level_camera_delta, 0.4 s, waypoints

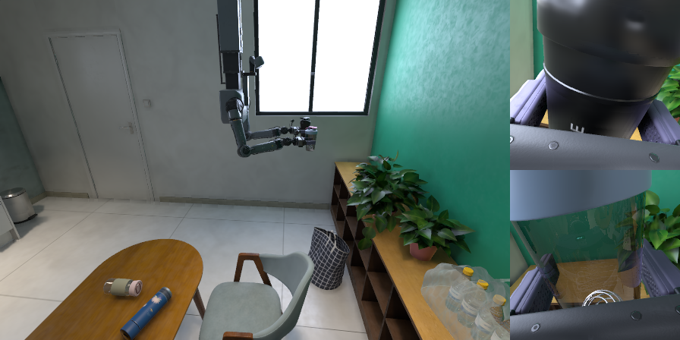R 454 550 1914, 100 0 3, 3 0 -100, 86. L 470 541 2245, 100 0 -4, -4 0 -100, 88. Base. Camera 1018, -1 38 92, 100 2 0

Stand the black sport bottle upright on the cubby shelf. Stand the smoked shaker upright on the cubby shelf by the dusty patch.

R502499500500500500490 L502499500500500500490 B583551500
